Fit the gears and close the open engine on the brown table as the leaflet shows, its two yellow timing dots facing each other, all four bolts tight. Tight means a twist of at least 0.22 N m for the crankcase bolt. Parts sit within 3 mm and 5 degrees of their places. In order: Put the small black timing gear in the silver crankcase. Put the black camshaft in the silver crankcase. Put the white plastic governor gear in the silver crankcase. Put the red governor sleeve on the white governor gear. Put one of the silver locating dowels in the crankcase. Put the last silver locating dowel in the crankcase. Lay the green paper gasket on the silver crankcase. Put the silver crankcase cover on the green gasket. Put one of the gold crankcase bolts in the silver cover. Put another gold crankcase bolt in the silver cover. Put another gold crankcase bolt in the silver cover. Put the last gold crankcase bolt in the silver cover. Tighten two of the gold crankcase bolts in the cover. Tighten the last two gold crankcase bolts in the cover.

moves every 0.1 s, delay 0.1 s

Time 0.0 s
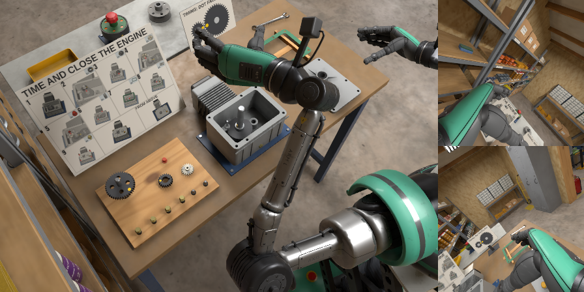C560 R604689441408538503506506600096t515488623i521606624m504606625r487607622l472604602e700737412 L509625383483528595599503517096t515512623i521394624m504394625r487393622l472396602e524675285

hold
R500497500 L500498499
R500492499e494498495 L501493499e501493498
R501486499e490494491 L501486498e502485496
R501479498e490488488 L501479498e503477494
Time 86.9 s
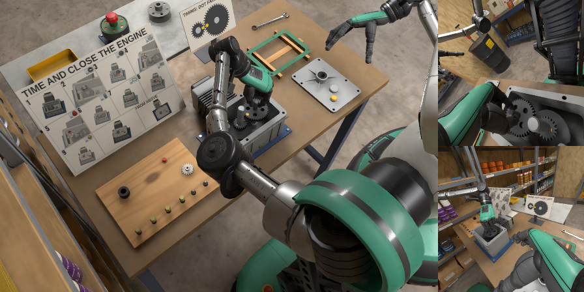C560 R596699444470571436409500542096t515488623i521606624m504606625r487607622l472604602e669697397 L531726417498600500400498505002t516465624i516442626m507455563r490457556l478458551e509672340

L500504499
L500504499
L500504499
L500504500
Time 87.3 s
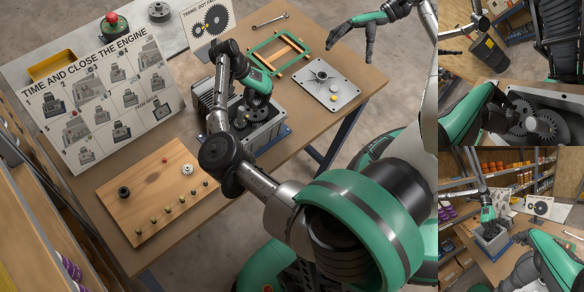C560 R596699444470571436409500542096t515488623i521606624m504606625r487607622l472604602e669697397 L531729417498600499400498505002t516465624i516442626m507455563r490457556l478458551e509673340

L500504500
L500504500
L500503500
L500501500
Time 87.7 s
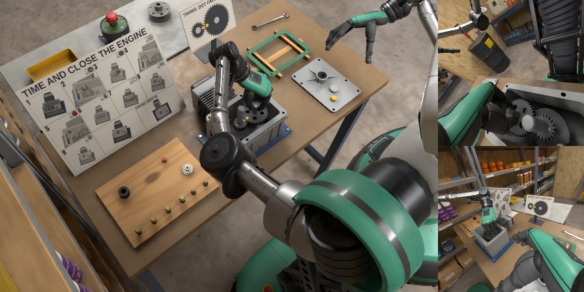C560 R596699444470571436409500542096t515488623i521606624m504606625r487607622l472604602e669697397 L531731417498600499400498505002t516465624i516442626m507455563r490457556l478458551e510673341

L500500499
L500498499
hold
hold
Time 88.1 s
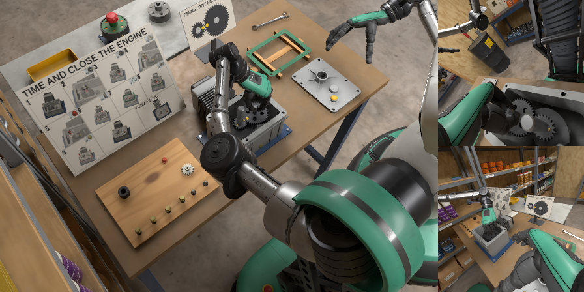C560 R596699444470571436409500542096t515488623i521606624m504606625r487607622l472604602e669697397 L531731417498600500400498505002t516465624i516442626m507455563r490457556l478458551e510673340

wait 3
L500500500t501489497i502512496
Lt500497499i500503499
Lt500501500i500499500
Lt500501500i500498500
Lt500502500i500498500
Lt500502500i499498500
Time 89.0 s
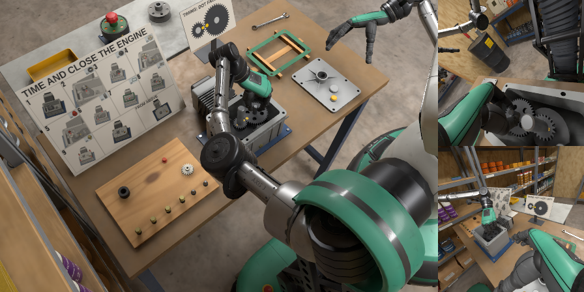C560 R596699444470571436409500542096t515488623i521606624m504606625r487607622l472604602e669697397 L531731417498600500400498505005t516467624i516439626m507455563r490457556l478458551e510673341

Lt500506500i499493500m500500502r500501502l500501501
Lt500507500i500492500m500501506r500502506l501503503
Li500494500m500501504r500502506l501502505
Lm500502505r500502504l500501503
Lt499501500m500501504r500501503l500500502
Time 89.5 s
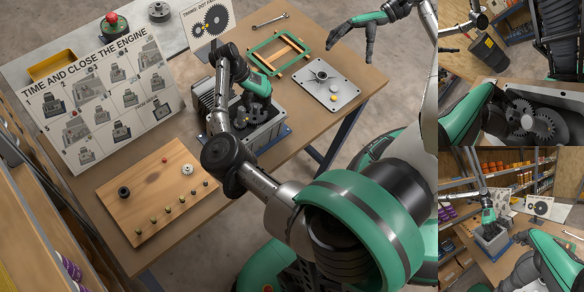C560 R596699444470571436409500542096t515488623i521606624m504606625r487607622l472604602e669697397 L531731417498600500400498505015t516474624i516432626m507456568r490459561l479461554e510673341

Lm500501504l500500502
L500499500r500500502
L500497500i500501499m499500502r500500502l501500502
L500493500
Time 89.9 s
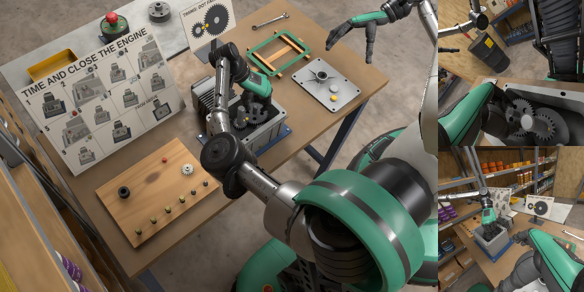C560 R596699444470571436409500542096t515488623i521606624m504606625r487607622l472604602e669697397 L531731417498600500400498505016t515475624i515431626m507457572r490460564l478461557e510673341

L500485500m500499502r500499502l500500502
L500477499
L500469499l500500501
L500467500
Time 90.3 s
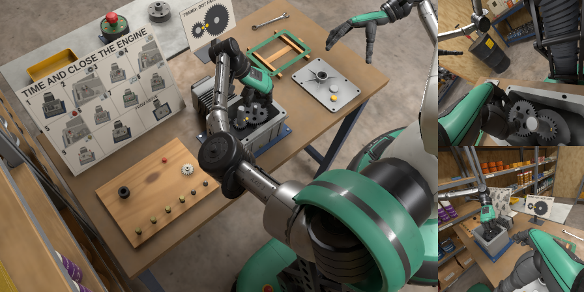C560 R596699444470571436409500542096t515488623i521606624m504606625r487607622l472604602e669697397 L531724417498600500400498505016t515475624i516432625m507457574r490460566l478461559e508671340

L500472500
L500482500500500499500
hold
L500498500
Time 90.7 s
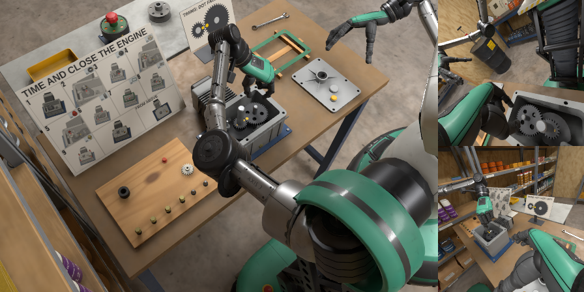C560 R596699444470571436409500542096t515488623i521606624m504606625r487607622l472604602e669697397 L531715417498600500400498505016t515475624i516432625m507456574r490460566l479461559e506669340

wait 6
L499500500
hold
hold
hold
Lt500502500i499497501
Lt500511502i499486503
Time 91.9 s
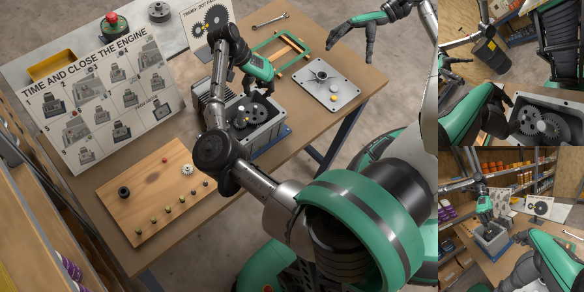C560 R596699444470571436409500542096t515488623i521606624m504606625r487607622l472604602e669697397 L531714417499600500400499505016t515475624i516432625m507456574r490459566l479461559e506669340

Lt500524501i499474501
Lt500531499i500471498
Lt501525497i501478496
hold
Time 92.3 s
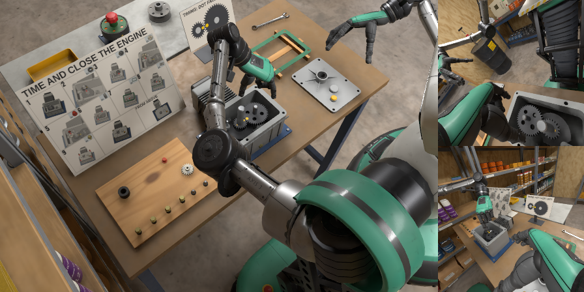C560 R596699444470571436409500542096t515488623i521606624m504606625r487607622l472604602e669697397 L531714417499600500400499505065t515507625i515398625m507456574r490460566l479461559e506669340

hold
Lt500502499
Lt499500500i500501500
L498498498500498500500t500494501i500507501
L495496496500496500500t500488501i500511501
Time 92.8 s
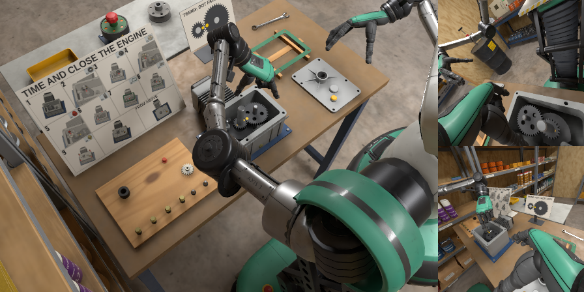C560 R596699444470571436409500542096t515488623i521606624m504606625r487607622l472604602e669697397 L531714417499600500400499505069t515511623i515399625m507456574r490459566l479461559e506669340

L489493491500492499500t500486500i500508499
L484491487500488498500t500488496i500505498
L478491483500484498500t500489490i500507490
L475494481501483498500t500488484i500512483e476505465
